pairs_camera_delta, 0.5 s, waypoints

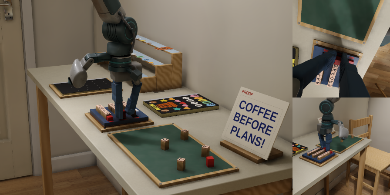R -73 47 1422, 0 95 30, -91 12 -39, 15. Camera 502, 0 -95 -30

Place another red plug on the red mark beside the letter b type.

position x=+1 y=+5 z=+2 rotation rx=+0.1 ry=+0.0 rz=+0.0 grip=-3
